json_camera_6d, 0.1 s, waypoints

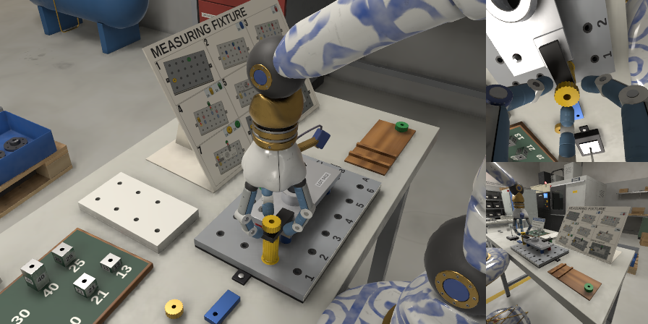R 43 90 701, 1 81 58, 12 58 -81, 37, tips 0 -26 146, 23 13 146, -22 13 147. Base. Camera 593, -1 -80 -60
{"arm": {"position": [0.043, 0.090, 0.701], "rotation": [0.993, -0.077, 0.095, 0.122, 0.580, -0.806], "gripper": 0.037, "thumb": [0.000, -0.026, 0.146], "index": [0.023, 0.013, 0.146], "middle": [-0.022, 0.013, 0.147]}, "base": [0.000, 0.000, 0.000]}

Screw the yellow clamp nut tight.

{"arm": {"position": [0.043, 0.089, 0.701], "rotation": [0.873, -0.295, 0.389, 0.488, 0.513, -0.707], "gripper": 0.037, "thumb": [0.000, -0.026, 0.146], "index": [0.024, 0.014, 0.146], "middle": [-0.022, 0.014, 0.146]}, "base": [0.001, 0.001, -0.001]}
